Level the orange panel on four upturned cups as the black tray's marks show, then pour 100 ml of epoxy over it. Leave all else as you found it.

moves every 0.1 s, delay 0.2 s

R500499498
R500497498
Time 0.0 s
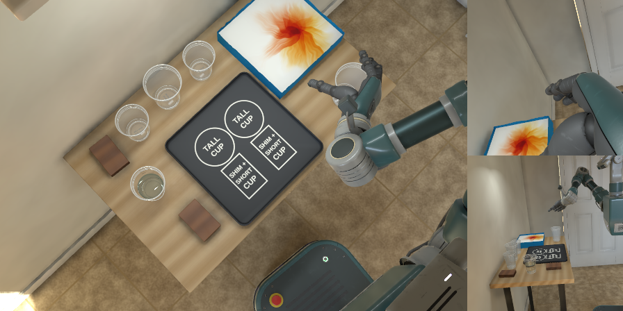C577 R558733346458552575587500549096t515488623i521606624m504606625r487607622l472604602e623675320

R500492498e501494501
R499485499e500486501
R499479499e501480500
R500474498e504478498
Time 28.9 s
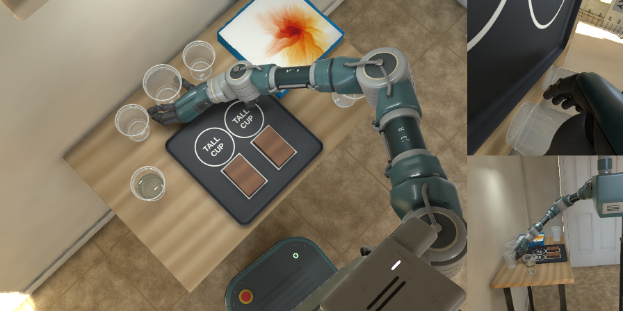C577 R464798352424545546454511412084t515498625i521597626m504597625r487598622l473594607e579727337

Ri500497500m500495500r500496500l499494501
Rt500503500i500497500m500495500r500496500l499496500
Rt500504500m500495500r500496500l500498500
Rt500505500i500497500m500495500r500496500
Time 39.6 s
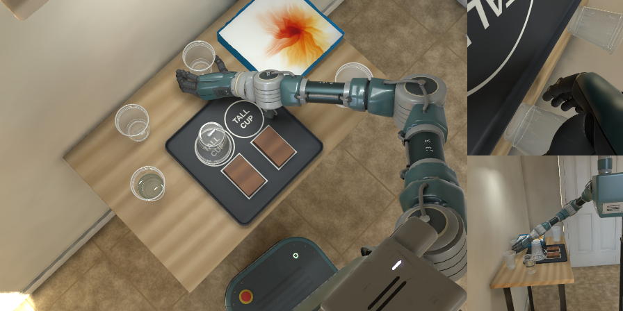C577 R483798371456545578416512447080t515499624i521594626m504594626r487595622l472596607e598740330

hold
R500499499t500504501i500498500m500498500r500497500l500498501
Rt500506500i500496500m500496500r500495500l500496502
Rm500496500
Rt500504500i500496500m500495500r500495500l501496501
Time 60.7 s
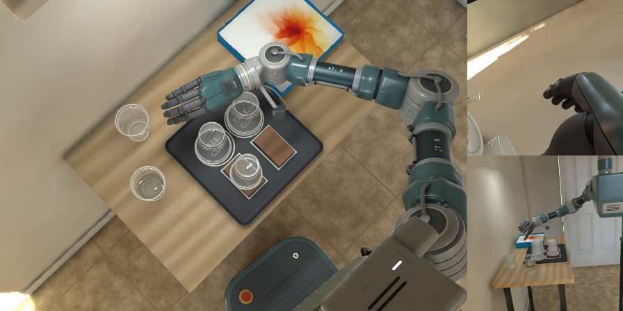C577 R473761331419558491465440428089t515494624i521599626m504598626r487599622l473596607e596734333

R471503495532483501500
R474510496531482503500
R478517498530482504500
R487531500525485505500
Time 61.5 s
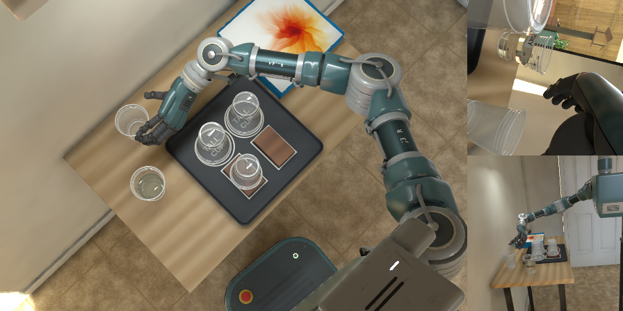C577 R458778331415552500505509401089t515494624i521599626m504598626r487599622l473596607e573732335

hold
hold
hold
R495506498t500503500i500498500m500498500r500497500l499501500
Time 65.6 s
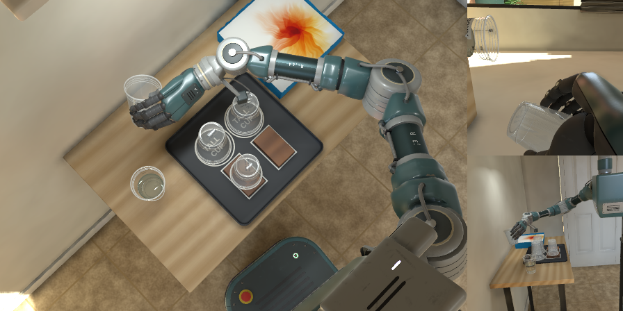C577 R462759333414551504467451419058t515509624i521581625m504583625r487581622l472585609e587736333

R527498502467513508500
R528498501467511510500
R529498500467510511500
R531499499466509512500
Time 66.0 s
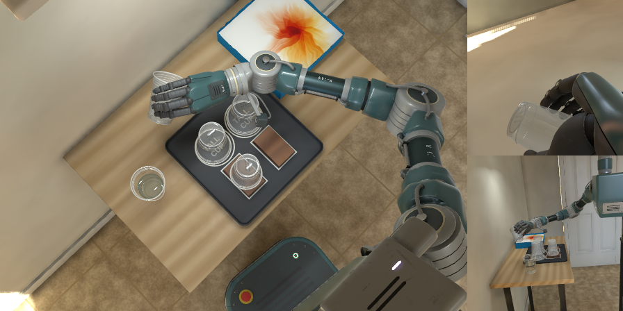C577 R473758334409542497464419453058t515509624i521581625m504583625r487581622l472585609e601747324

R533499498466508513500
R535499496467507513500
R537499493467506514500
R541500490467506514500
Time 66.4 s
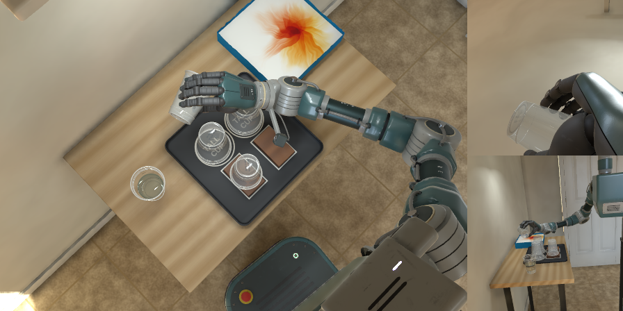C577 R486756334403523492477403502058t515509624i521581625m504583625r487581622l472585609e612759308

R543500486466507513500
R545500482466508511500
R545502479466509510500
R542508480466508510500
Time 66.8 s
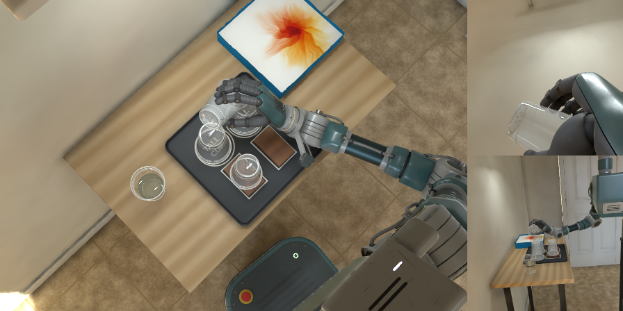C577 R505755329400502495496414550058t515509624i521581625m504583625r487581622l472585609e625765286

R537516483465507509500
R528527489466503505500
R519536494468499500500
R509539500472497497500
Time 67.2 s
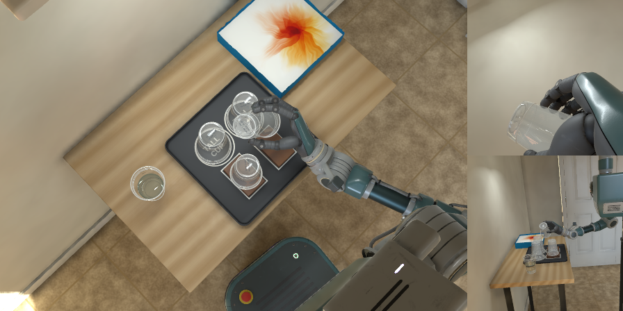C577 R521761323401491506510449585058t515509624i521581625m504583625r487581622l472585609e635764262

R503538502477496495500
R500531502483496495500
R500521501488497496500
R499510501494499497500
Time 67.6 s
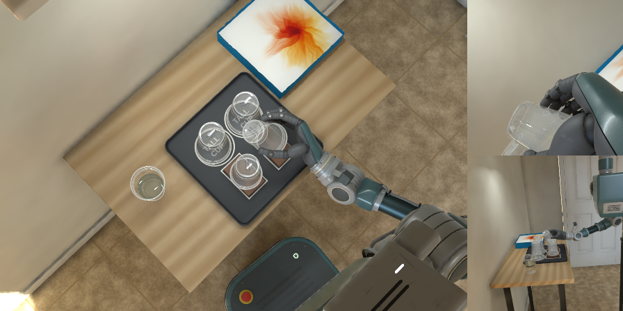C577 R523777324400499502502483599058t515509624i521581625m504583625r487581622l472585609e638762260

R499503500498500499500
R499500499
hold
hold
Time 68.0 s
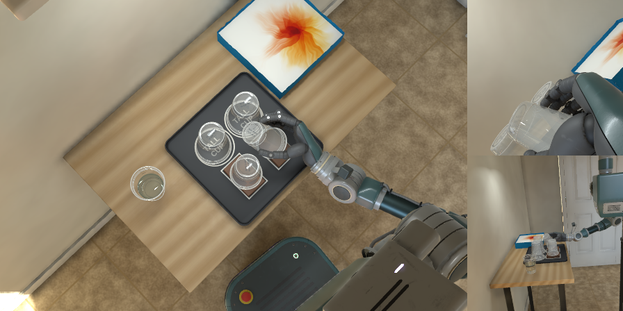C577 R523779324400500502502487599058t515509624i521581625m504583625r487581622l472585609e638762260

Rt499504500l500501500
hold
R499501500
hold
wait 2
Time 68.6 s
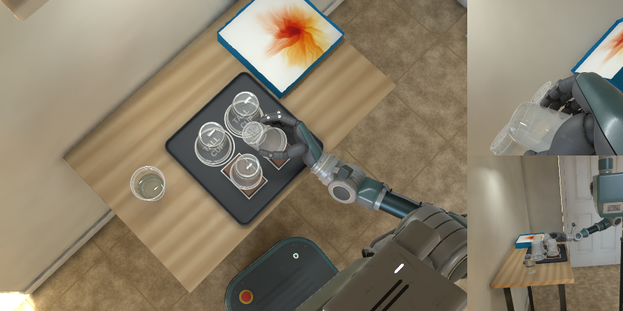C577 R523779324400500502502487599058t515509624i521581625m504583625r487581622l472586609e638762260

R502505500502500500500
R504510500503500499500
R508509500503500499500
R511507499
R514507499
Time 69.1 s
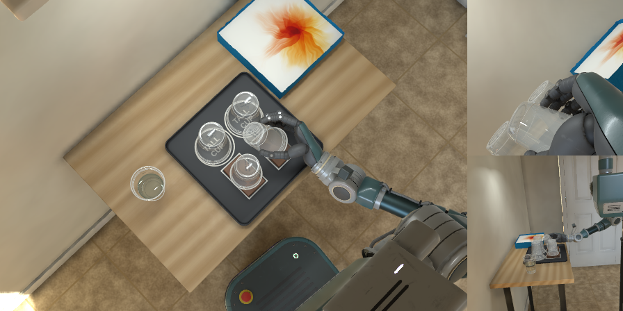C577 R524781325400501502502484599058t516509624i521581625m504583625r487581622l472586609e639761262

R514508499500500500500t496505500l500501500
R513508499
R510508499
R506505499
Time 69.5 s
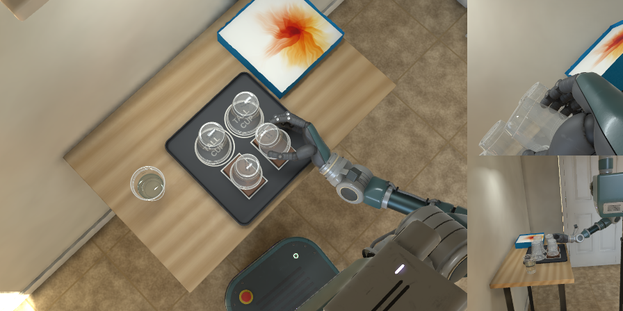C577 R530784324400500502502483599058t517509625i521582625m504583625r487581622l472587609e643757264

hold
hold
hold
Rt498502500i500498500r500499500
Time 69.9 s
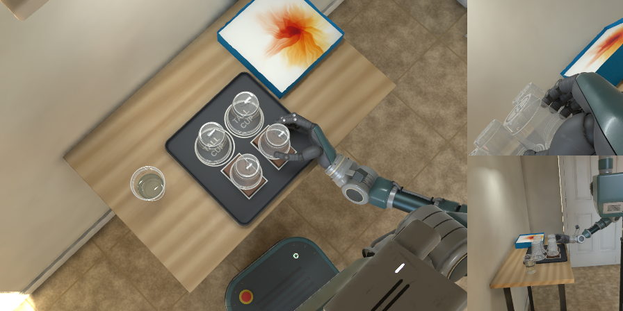C577 R533785324400500502502483599058t516509625i521582625m504583625r487581622l472587609e644756265

R499500499t501500500i500500501m500501500r500501500
Rt500499500i500501500l500501500
R499499500t500498500i500502500m500502500r500502500
R499498500t499497500i500502499m500503500r500502500l500502500
R501497499t500497500i500503500m500503500r500503500l500503499
R508492499t499492500i500509500m500509500r500511500l500507497e510489504
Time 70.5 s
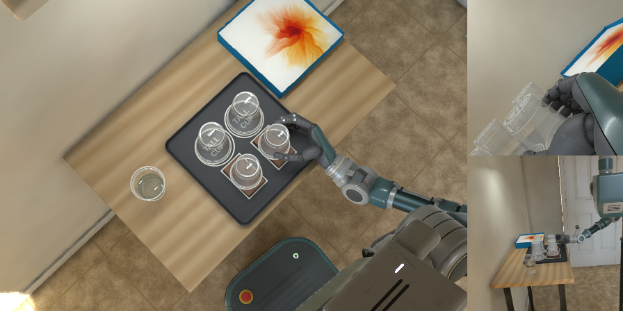C577 R533785324400501502502483599063t516507625i521585625m504585625r487583622l472589609e644756265

R516486500t499488500i500513500m500513500r500515500l500511495
R525479506501500497500t499486499i500514500m500515500r500516500l500510496
R528476516501500494500
R517483535503500488500i500504499r500505499l499506497
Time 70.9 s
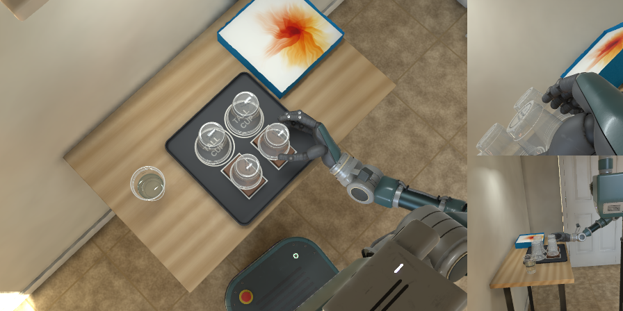C577 R539780325400502502502483598089t515494625i521599626m504599626r487599622l473596606e650749266

R503494552504500482500
R494500562505500477500
R490502563506499475500i500503499
R487502561506498471500
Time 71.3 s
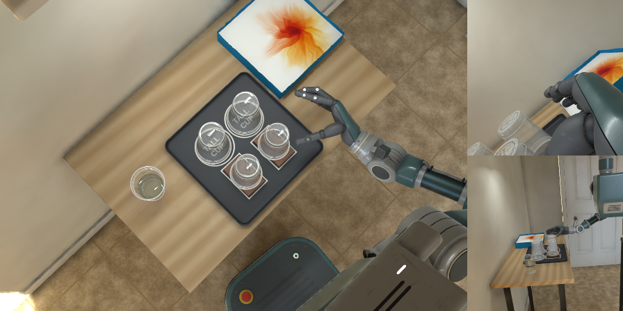C577 R543777345403526502496478597096t515490624i521599626m504603626r487604621l472602604e652744275

R485502559506496467500
R483501554506494465500
R483501549506493465500e471490558
R484500544504492466500e464495552
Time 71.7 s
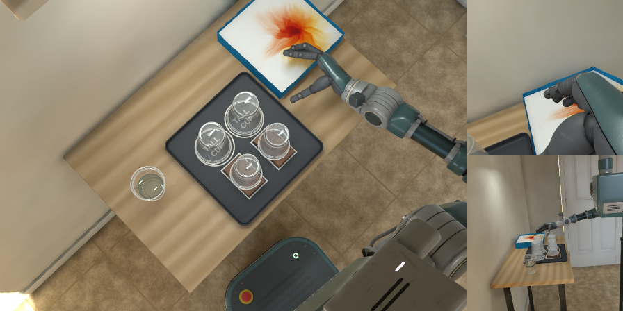C577 R537779370424565500479475594096t515490624i521600626m504603626r487604621l472602603e642746294

R483500540503490467500e453503546
R481500538501487468500e442508542
R480500537499485469500e432505541
R479500536498483470500e428492542
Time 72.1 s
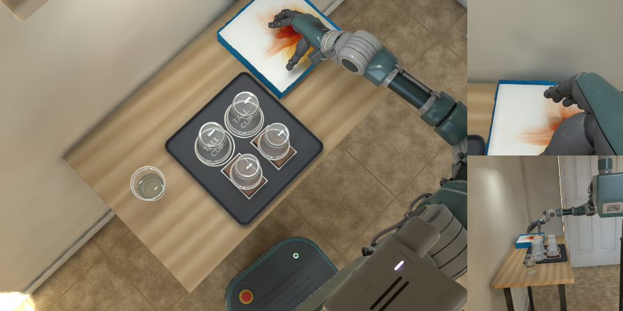C577 R532781386459591496458485589096t515490624i521600626m504603626r487604621l472602603e623746315

R479500536497482471500
R483499530496484477500
R488498521497488484500
R494499511499493491500
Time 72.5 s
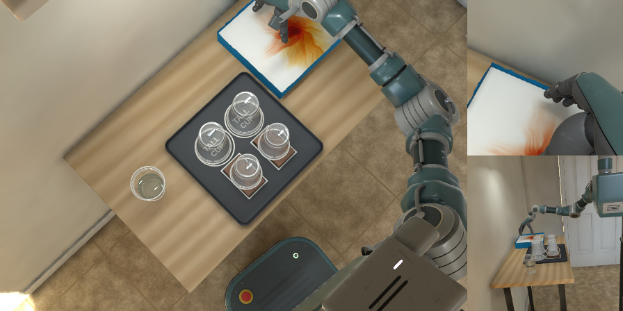C577 R524783403506599486434514574096t515490624i521600626m504603626r487604621l472602603e593740331

R498498504500497496500
hold
hold
R500500498
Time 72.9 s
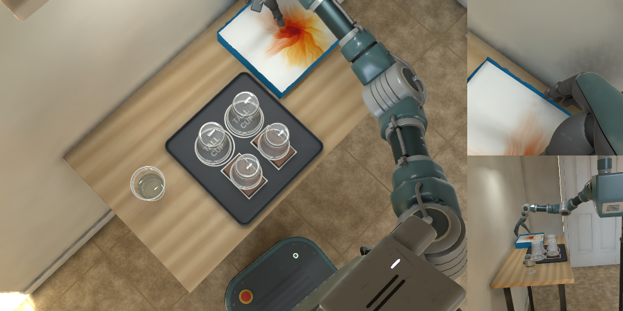C577 R523783406516598485431522569096t515490624i521600626m504603626r487604621l472602603e585735334

hold
hold
R500499498
R500499497
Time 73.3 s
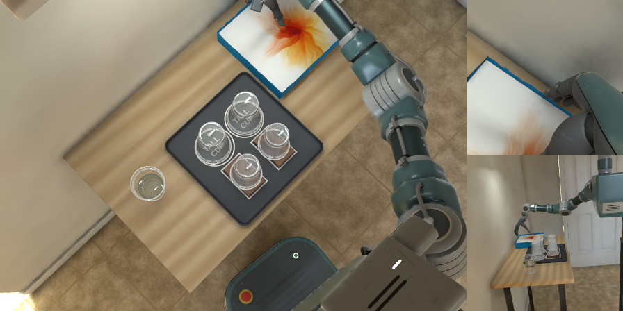C577 R523783406515598485431521569096t515490624i521600626m504603626r487604621l472602603e585736333

hold
hold
R499500499t500502501i500503499r500498500l500502499
R493506502499499499500t500505501i500499500m500496500r500495500l500499501
R487513504497499498500
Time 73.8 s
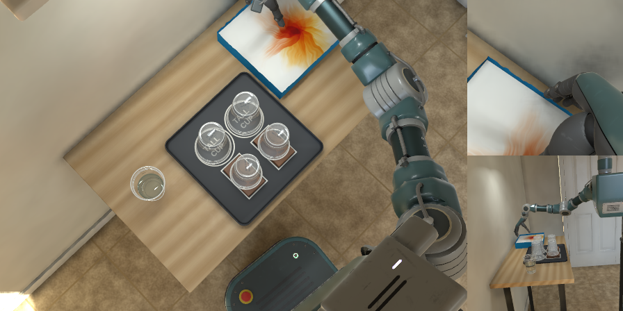C577 R523783406515598485431521569096t515490624i521600626m504603626r487603621l472603603e585736333

R487520504497499498500i500500499m500496500
R491523502l500498501
R499521497t500499500i500506498m500501500r500499500l500497501
R505514493t500501501i500506499m500499500r500500501l500498501
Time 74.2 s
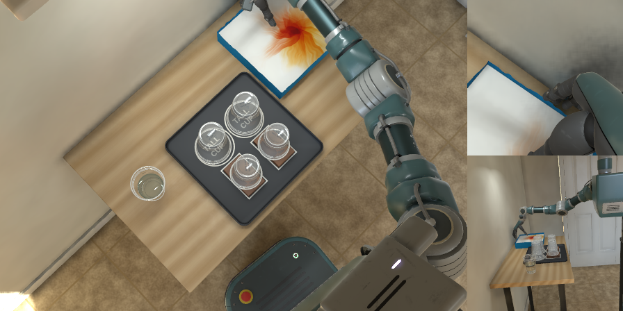C577 R518791408518597482431526567087t515495625i521596627m504599626r487599621l472601604e575734334

R513507487r500498500l500498501
R520502481m500499500
R526500474500500499500t500501500r500497500l500498501
R530499469t500501500r500498500
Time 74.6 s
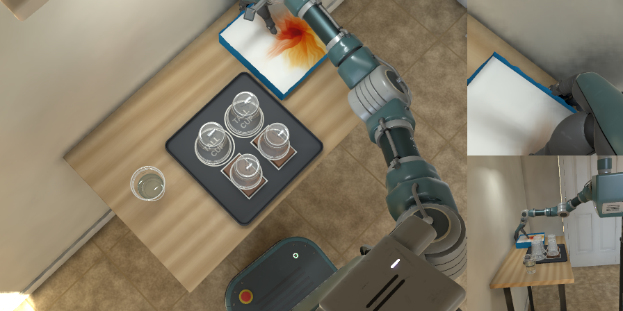C577 R523795404518597483431525568089t515496625i521601626m504599625r487598621l472598606e583739332

R532499467i500499500m500498500
R532499467t500501500l500499501
R531499468
R530499469m500497500r500498501
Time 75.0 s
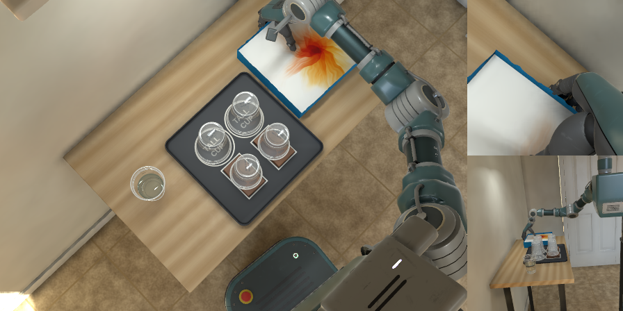C577 R538795389518597483431525568087t515498625i521601625m504599625r487597621l472597606e604744326

R531499469i500499501e543491486
R532500469t500501500e543486486
R532500468r500499500l500501500
R530499469
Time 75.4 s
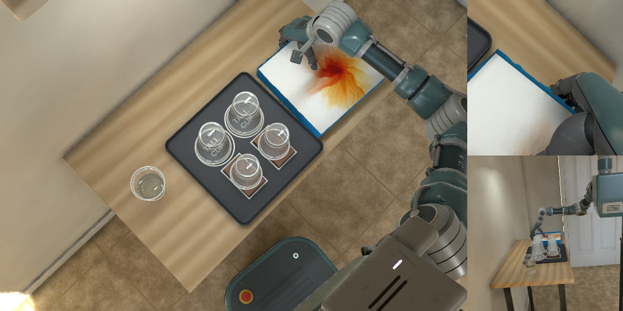C577 R551795377518597483431525568086t515498625i521601626m504598625r487596622l472595607e623741319

R526499472
R522497476
R514489485
R507479492500499500500
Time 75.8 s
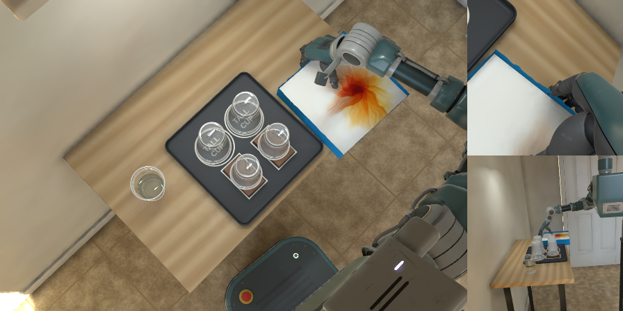C577 R561795367518597482431525568085t515499625i521600626m504598625r487596622l472595607e637731313

R507471493504491502500
R511469489508483503500
R511477487510481504500r500502500l500503499
R508489487508483504500e494399515
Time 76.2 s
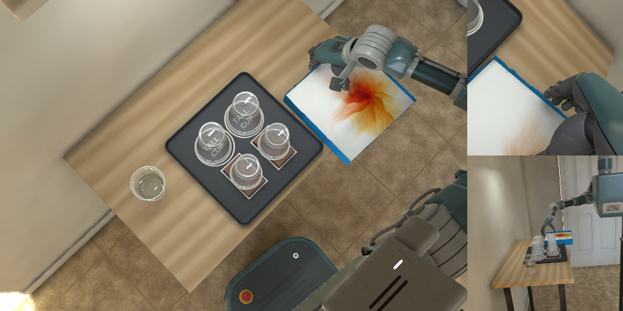C577 R565784364517598490423520560084t515499625i521600626m504597625r487596622l472595607e645715313

R506496488507485504500t500496499i500502499m500502500r500502500l500503499e483416513
R510497491507487504500t500497499i500501499e487441503
R513497488508485504500t500501500i500501500m500501500e487457500
R516497486510482505500t500499500i500499500e475450504
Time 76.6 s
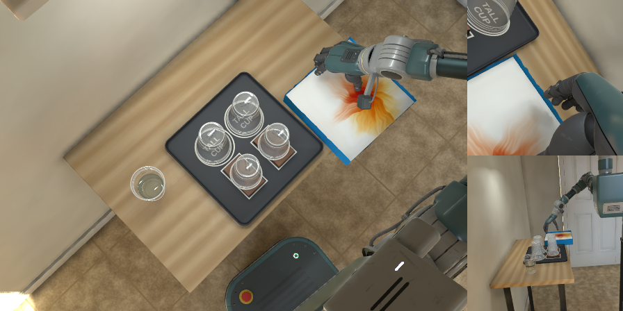C577 R569781360512599505410509542088t515496625i521600626m504598625r487598622l472599605e642680317

R517496485512479507500i500499500e467451507
R517496481513476508500i500499499e474466505
R521496477515473510500i501502499e488481500
R526496475517470512500i500501499
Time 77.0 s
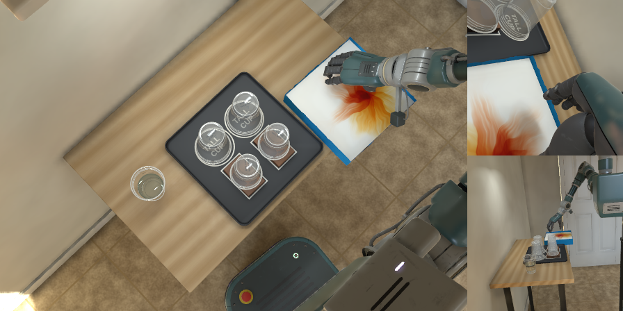C577 R576780354496596527401493509087t515495625i520596627m504598625r487598622l472599605e632662317

R530496474517470515500i500503499
R532498472514473520500
R535502469509477526500
R536506466500483530500
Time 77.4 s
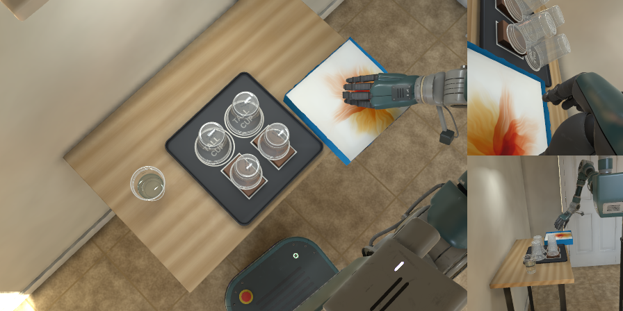C577 R587778345465585539408475470086t515495625i520594627m504598625r487598622l472599605e635663316

R534510466489491531500
R529513469480496530500
R525514471474498528500
R521517475473502526500
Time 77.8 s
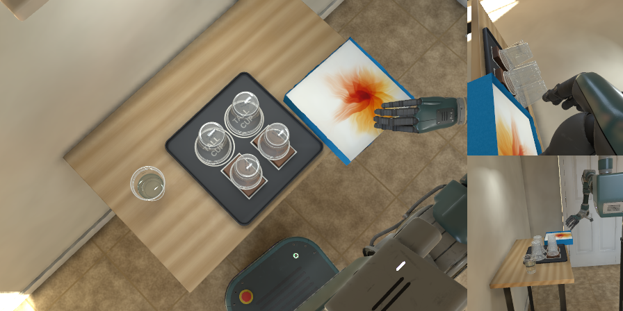C577 R600780332426563523433436463086t515495625i520595627m504598625r487598622l472599605e645685315

R516521479476509525500
R508525485482518523500
R500526492491527519500
R495527497497534515500
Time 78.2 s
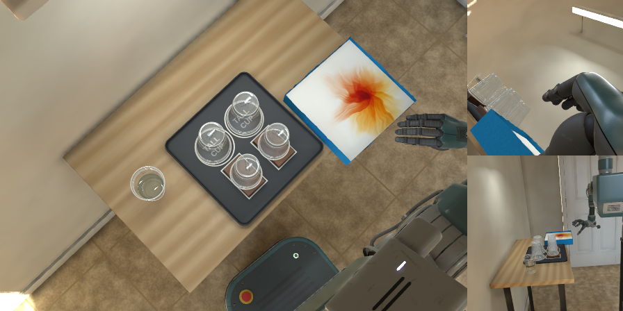C577 R607787323409539516460408495086t515495625i520595627m504598625r487598622l472599605e650712308

R492527499500536513500
R492524499501533511500e501543466
R493518500502525508500e501534467
R496511500502516505500e501522476
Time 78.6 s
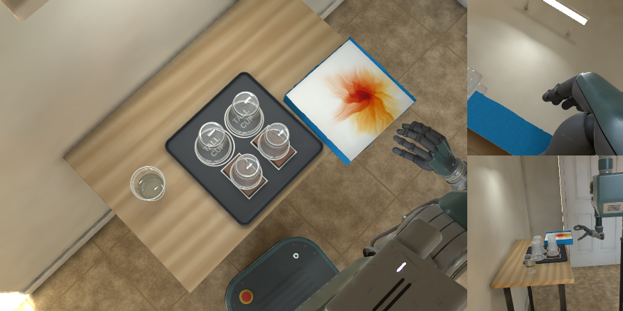C577 R605798324424520561484402512086t515495625i520595627m504598625r487598622l472599605e651731296

R498505500501508502500e500511488
hold
hold
hold
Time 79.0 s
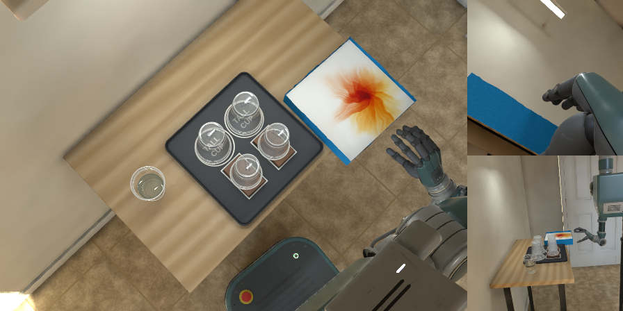C577 R605800324430517569488401512086t515495625i520595627m504598625r487598622l472599605e651736289

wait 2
R498499501
hold
R498499501
hold
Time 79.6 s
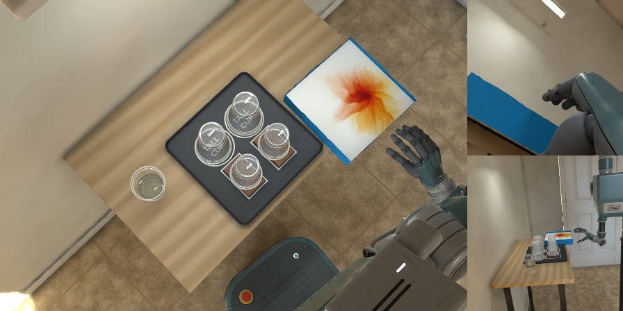C577 R605799325430517569488401512086t515495625i520595627m504598625r487598622l472599605e651736290

hold
R492502503500501500500t500501500i501507498m500498500r500498500
R484504508500502500500t500506500i501502498m500495500r500495500l500496502e499507494
R481503512500502500500t500509500i500497498m500495500l500492503e498508495
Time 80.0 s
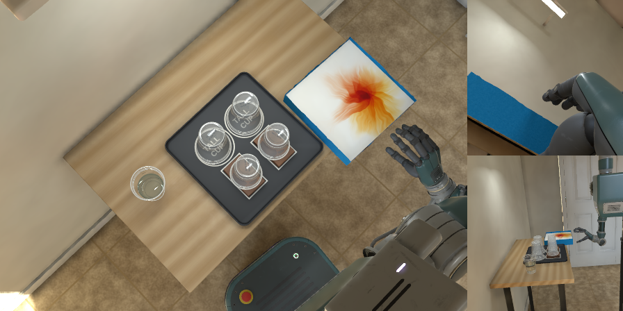C577 R603800326430517570488401512086t515496625i521597627m504597625r487597622l472599605e651736290

R483501514t500503500i500494499m500495500r500495500
R484500514t500502499i500498499m500496500r500496500l500498501
R487500512t500498500i500501500m499500500l500500501
R492500507t500504500i500499500m500499500
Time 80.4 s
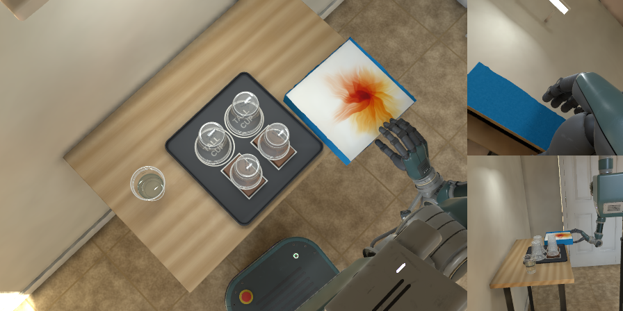C577 R596801332431517571488401512074t515502625i521592625m504591625r487591622l472593608e650739289

Rt500502500i500498500m500499500
Ri500499500m500499500
Rt500503500i500498500m500498500
Rt499500500i500499500m500499500
Rt500504500i500497500m500499500
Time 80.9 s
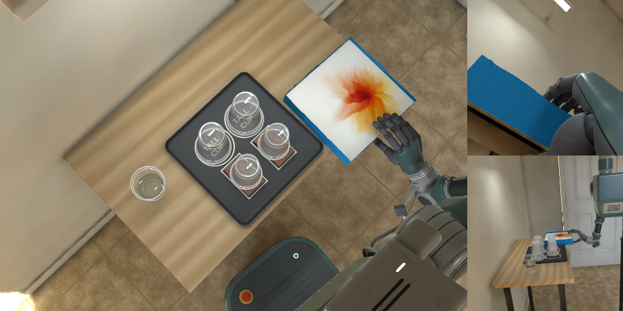C577 R594801333431517571488401512069t515506625i521590625m504589625r487590622l472591608e649739290

Ri500496500m500495500r500495500l500492501
Ri500495500
Rt500504500i500495500m500495500r500495500l500494500
Ri500495500m500495500r500495500l500495500
Rt500504500i500495500m500495500r500495500l500495500
Rt500504500i500495500m500495500r500495500l500494500
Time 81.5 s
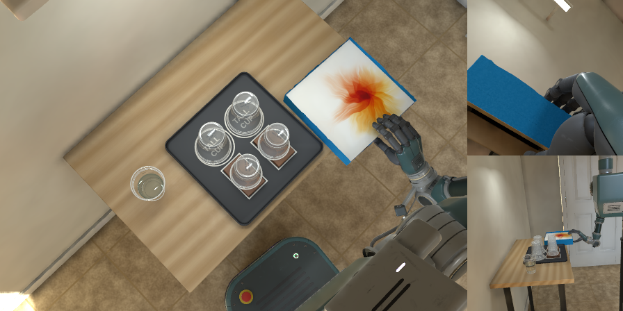C577 R594801333431517571488401512059t515510625i521584625m504584625r487585622l472583609e649739290

Rt500504500i500495500m500495500r500495500l500495500
Rt500504500i500495500m500495500r500495500l500495500
Rt500504500i500495500m500495500r500495500l501500500
Rt500504500i500495500m500495500r500495500l500501500
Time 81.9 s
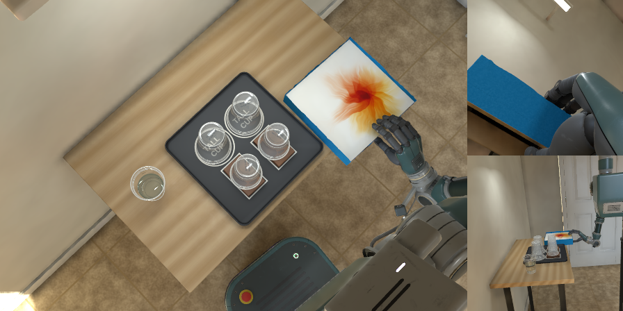C577 R594801333431517571488401512047t515515625i521577625m504577625r487578622l472577609e649739290

Rt500505500i500495500m500495500r500495500l500501500
Rt500505500i500495500m500495500r500495500
Rt500501500i500495500m500495500r500495500
Rt500508498i500496499m500498499r500494500l500499500
